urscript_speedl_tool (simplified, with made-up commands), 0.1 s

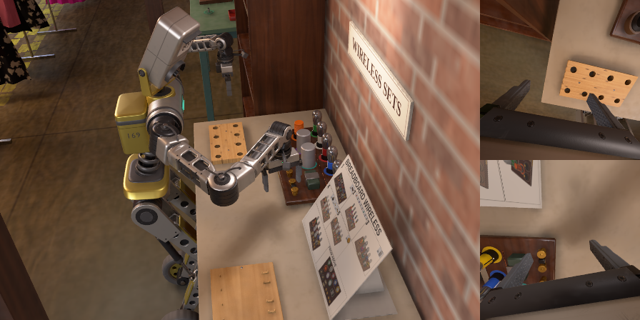R 65 1094 1392, 0 100 0, -94 1 -35, 110. L -127 1025 2002, 0 100 0, 9 0 -100, 110. Base. Camera 1216, -4 58 82, 100 7 0

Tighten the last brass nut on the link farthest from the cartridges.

right: speedl(in_tool([0.048, 0.218, -0.084, 0.02, -0.02, -1.61]), a=5)
right: rq_move(0)
left: speedl(in_tool([0.000, 0.000, 0.000, 0.00, 0.00, 0.00]), a=5)
left: rq_move(0)
set_base([0.000, 0.000, 0.00])
